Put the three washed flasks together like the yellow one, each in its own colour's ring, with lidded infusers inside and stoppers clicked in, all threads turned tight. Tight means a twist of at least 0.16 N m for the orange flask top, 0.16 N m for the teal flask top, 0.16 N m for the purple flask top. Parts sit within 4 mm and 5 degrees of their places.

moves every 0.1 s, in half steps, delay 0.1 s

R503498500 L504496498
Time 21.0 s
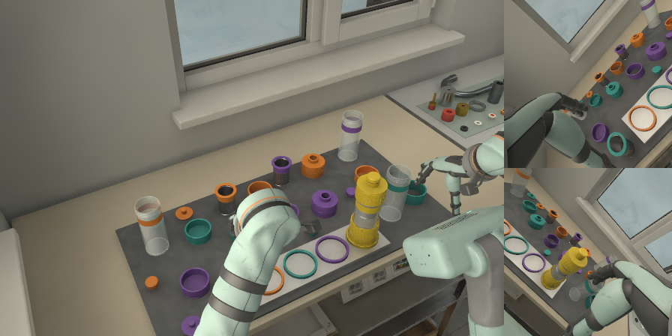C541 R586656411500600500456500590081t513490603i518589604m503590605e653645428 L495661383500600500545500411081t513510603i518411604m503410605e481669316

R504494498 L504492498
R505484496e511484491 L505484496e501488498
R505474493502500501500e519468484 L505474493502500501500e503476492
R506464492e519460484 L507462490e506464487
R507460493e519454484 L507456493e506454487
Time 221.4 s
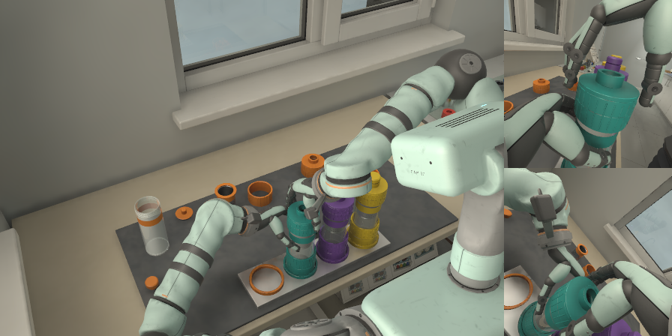C541 R522672415500600501438500578076t512495605i518584606m504584605e592604436 L521690416576556466460500409052t513494605i518429605m503429605e454684343

R503498502499400502500
R502498501499414502500t500502500i500499500m499498500
R501498498499450502500t500505500i500496500m499495500
R500500500498484499500m500495500
Rt500504500m500495500
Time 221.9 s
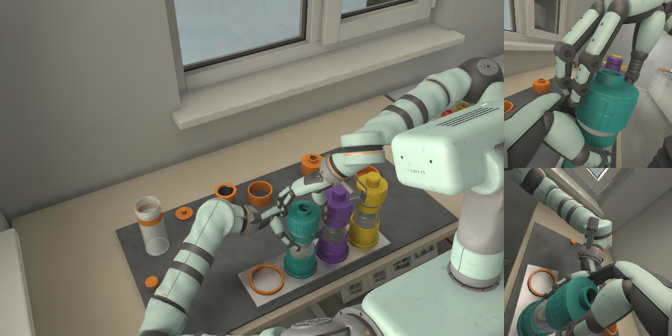C541 R522672416499600501401499517070t513499605i518581606m503581605e608614449 L522690416576556466460500409052t513494605i518429605m503429605e454684343

Rt500504500i500497500m500495500
Rt500499500m500495500
R503498500499508502500t500499500i500497500m500495500
R504498498500540500500i500497500m500501500
R504498498500574500500m500501500
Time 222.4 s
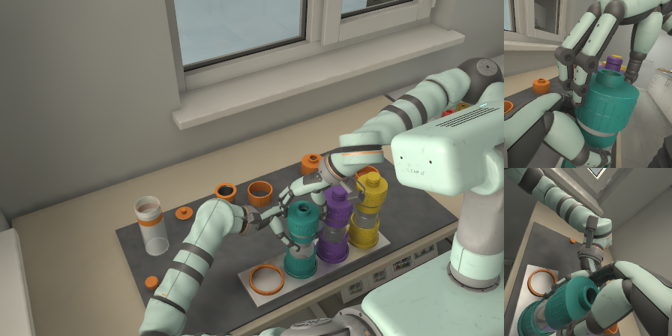C541 R522673416500600500403500523064t513499605i518577606m503575605e608615449 L522690416576556466460500409052t513494605i518429605m503429605e454684343

R501498498500596500500t500501500i500502500m500499500
R500496497500606500500t500511500i500496500m500495499
R501496498502610501500t501522500i499488500m500491499
R503496500503610500500t502529498i499482499m500489499
R503496500501610498500
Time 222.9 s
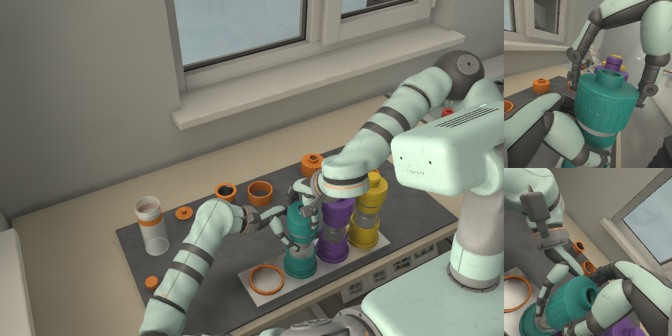C541 R522673416500600499461500592060t512502605i518575606m503574605e591604436 L521690416576556466459500409052t513494605i518429605m503429605e454684343

R504496498500610500500t502528497i500483499m500488498
R504496498502608501500
R503496500503608500500e447524465
R503496500501608498500
R503496500500606500500
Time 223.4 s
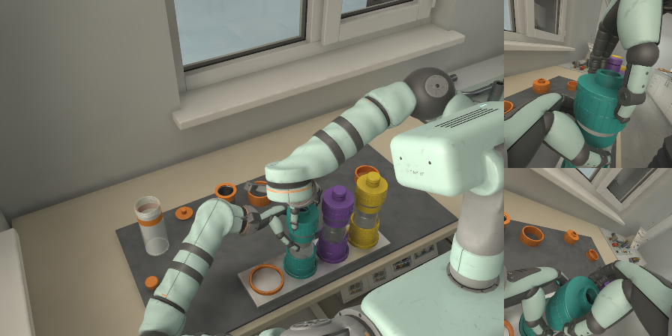C541 R522673416500600500561500579059t512503605i518575606m503574605e574605422 L521690416576556466459500409052t513494605i518429605m503429605e454684343

R504496498500600500500
R504496498500586500500
R503496500502550501500
R504496498500516500500
hold
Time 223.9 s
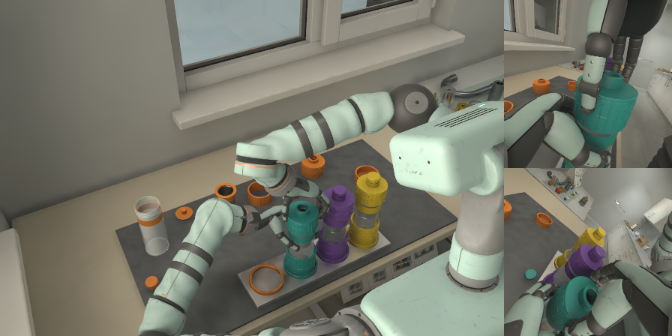C541 R522673416500600500598500519059t511503605i518575606m503574605e568612421 L521690416576556466459500409052t513494605i518430605m504429605e454684343

hold
R503496500
Rt504528497i499483499
Rt502514500i499491500m500494500
Rt499500500i501500500m500499500
Rt500499500i500501500m500501500
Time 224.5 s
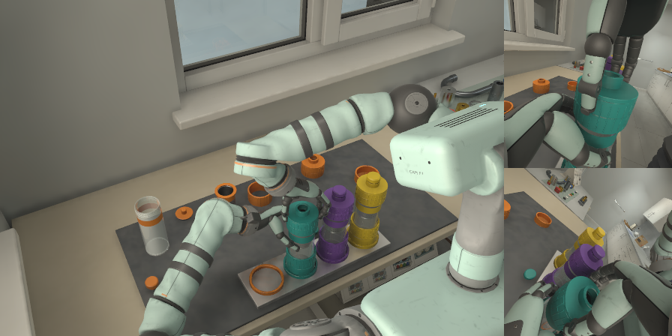C541 R522673416501600500598499519059t512502605i518575606m504574605e568612421 L521690416576556466459500409052t513494605i518430605m504429605e454684343

Rt500499500i500502500m500502500
R504496498500478503500t501499500i500502500m500502500
R503496500500440503500t500498500i500503500m500502500e507484497
R504498498500412500500t501494500i500506500m500507500
R504498498500398500500t501495500
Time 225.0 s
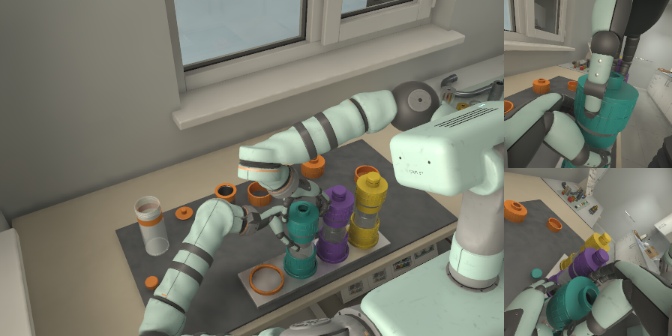C541 R522672416499600500592501539066t511499605i518578606m504577605e569610421 L521690416576556466460500409052t513494605i518430605m503429605e454684343

R504496498500392500500t501497500
R504496501500392500500e542478527
R503496500500396500500i499500500
R503498500500402500500
R504496498500428500500t500505500i500496500m500495500
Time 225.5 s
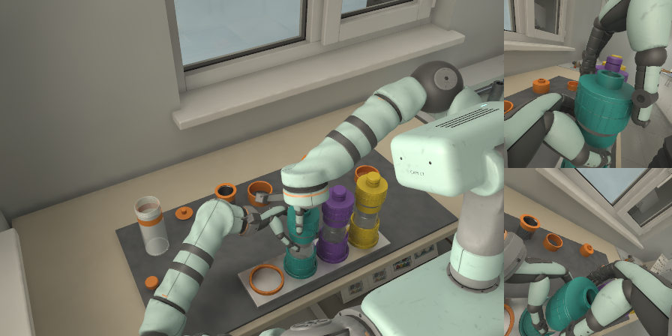C541 R522673416500600500515500599076t512495605i518584606m504583605e579603426 L521690416576556466460500409052t513494605i518430605m503429605e454684343

R504498498500468500500i500496500
Ri500496500
R500496500499500502500t500503500i500497500m500495500
R503496500t500504500i500497500m500495500
Ri500497500m500495500
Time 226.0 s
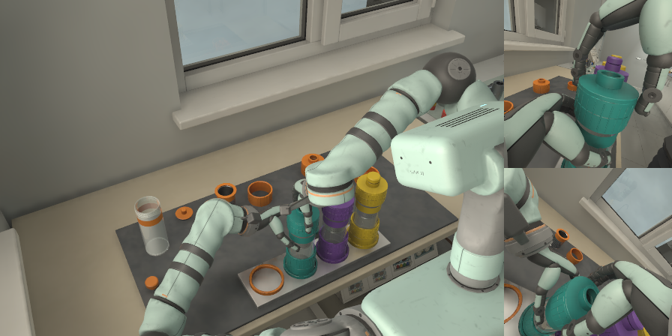C541 R522673416500600500482500598066t512500605i518579606m504578605e585602430 L521690416576556466460500409052t513494605i518430605m503429605e454684343

R503498500500514500500t500499500i500497500m499500500
R503498500500538500500i500500499
R503496500500564500500t501511500i500496500m500497499e461510475
R501496498500586500500t502522499i500489500m501493499
R502498497500588500500t502530497i499483500m501490499
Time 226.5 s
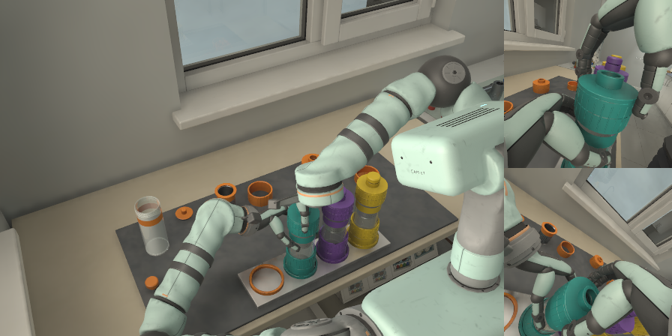C541 R522672416500600500509500600062t512501605i518576605m503576605e580603427 L521690416576556466460500409052t513494605i518430605m503429605e454684343

R504498498502574501500t504528497i499482499
R504498501502548501500t507529497i498480499m500488499
R504498501500522500500t509528497
Rt510529497
hold
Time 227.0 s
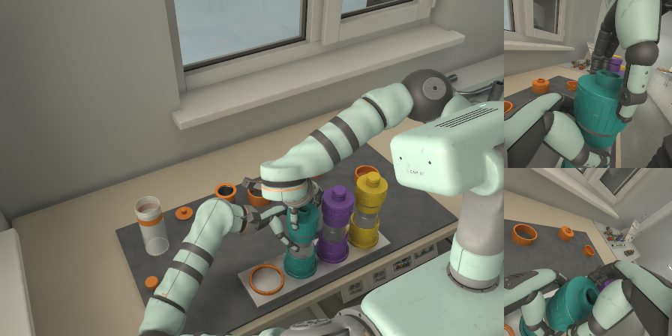C541 R522673416500600500561500579059t507503604i519575606m504575605e573605421 L521690416575556466459500409053t512494605i518430605m504429605e454684343

Rt511529497i497482499m499489499
Rt506515500i498491500m499494500
Rt499500500i501500500m501500500 Lt504485499
Rt499499500i500501500m501501500 Lt502492500i500505500m500504500
Rt500499500i500502500m500502500 Lt499500500i500499500m500500501
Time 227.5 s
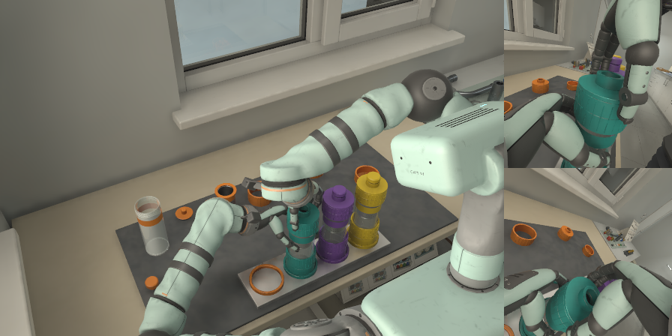C541 R522673416500600500561500580061t506502604i520575606m504575605e573605421 L521690416575556466459499409053t512494605i518430605m504429605e454684344

R503490500t502499500i499502500m500502500 Lt499501500m500499500
R504478498t502498500i500503500m500503500 Lt499501500i500498500m500498500
R504464498t504493500i499507500m500508500 L497494500t500502500i500498500m500498499
R504448501t505493500 L489488505t500503500i500497500m500497500
R509446511t504496501m499505500 L480480511t501508500i500491500m500491500
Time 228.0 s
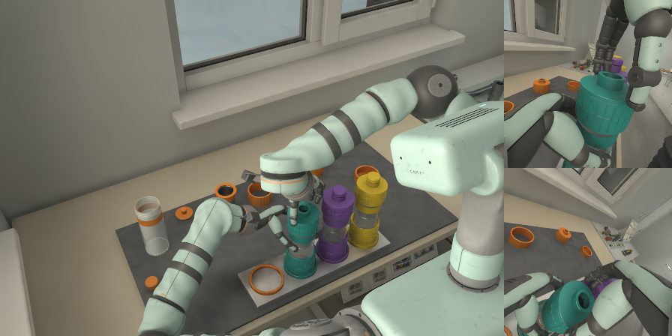C541 R522667416500600500561500579073t509496604i519582606m504581606e574603420 L520690416576556466459500409058t511497605i518427605m504426606e454684343

R518456530500498500500t503497500i499503500m499504500 L471472514t501508500i500490500m500490500
R532470552500496500500e538488529 L465470515
R545484571500494500500t501499500 L467472516i499497500
R552500583500494500500 L480484515502502501500t501494500i499507500m500506500
R555510585500496500500 L496502509504508505500t501488500i499512500m500511500
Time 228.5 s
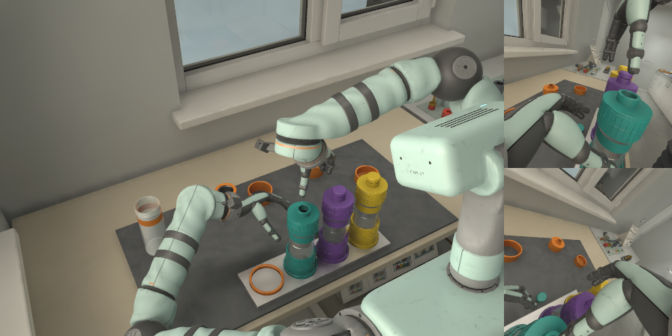C541 R529659429499600500558500581081t512492604i518586605m503587606e584597424 L512683420576556466459500409076t512505605i518416605m503416606e452679345

R556518584501496498500 L505520506505512511500i500511500m500511500
R555524581501494498500 L509528509506514512500t500491500i500504500m500510500
R555528578500494500500 L506530519508520516500t500497500i500503500m500502500
R555532578502494501500 L505530531511524520500i500501500m500502500
R558538578502492501500 L506524541513526519500t500498500m500501500
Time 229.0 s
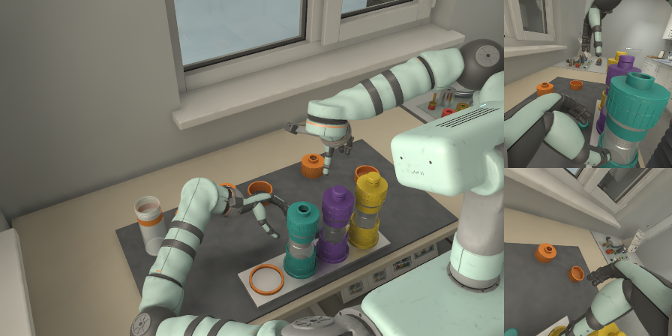C541 R544666452500600499554501584081t512492604i518586605m503587606e601600437 L512690424563566460446500416051t513492605i518429606m504429606e455679352

R557542575500492500500 L502512546515526520500t500492499i500504500m500504499
R555544571501492498500 L501502547518526520500t500501500i500499500m500501500
R555548568503490500500 L502494546518526520500t500494499i500505499m500503499
R554552565502490501500e551544531 L506490541517526517500t500502500i500501500m500499500
R554558563500490500500 L511486540518526515500
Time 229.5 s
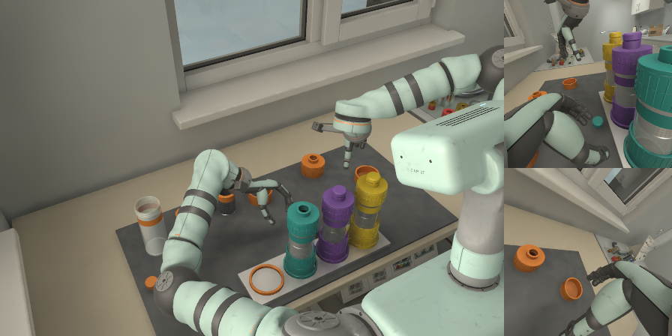C541 R559679473500600500547500588081t512492604i518586605m503587606e616607446 L511694437539581457426500432043t513488604i517432605m504432605e463674370

R552562559500490500500 L520488534520526517500m500499500
R550566555502490501500 L530494526521526515500
R543566547502492501500 L538500515521526512500
R536562540500494500500 L541510504521526512500
R525548527502496501500 L540518499524528512500
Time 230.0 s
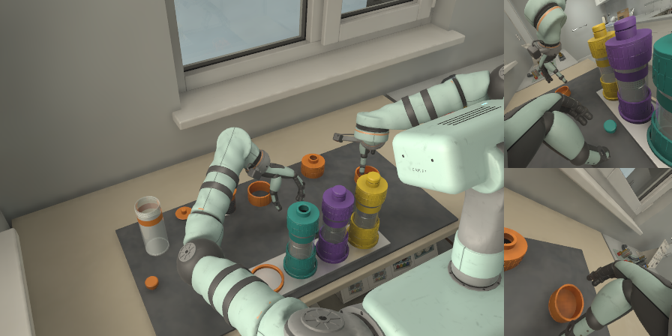C541 R572698489500600499539501592081t512492604i518586605m503587606e628619452 L518693445518593466412500453046t513490604i517432606m504431605e472670382

R516532516 L536526494523528509500
R509518509501498498500 L534532490524526507500
L532536489524526507500
R500498497502500501500 L532536486523526506500
L529536486519524504500
